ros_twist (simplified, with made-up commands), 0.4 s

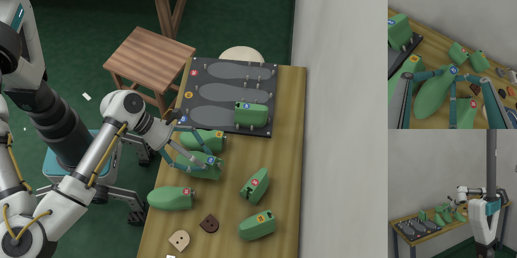R 580 -263 87, 70 -20 -68, -27 -96 1, 24, tips 0 -32 199, 3 8 195, -11 9 197. Base. Camera 650 -704 1025, -10 51 -86, 100 5 -8

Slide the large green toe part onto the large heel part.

twist: {linear: {x: 0.029, y: 0.163, z: 0.136}, angular: {x: -0.02, y: 0.28, z: 0.30}}
gripper: {position: 0.009}
thumb: {thumb_x: 0.001, thumb_y: 0.004, thumb_z: -0.002}
index: {index_x: -0.002, index_y: -0.004, index_z: -0.001}
middle: {middle_x: 0.004, middle_y: -0.001, middle_z: 0.000}
cmd_vel: {linear: {x: 0.000, y: 0.000}, angular: {z: 0.000}}
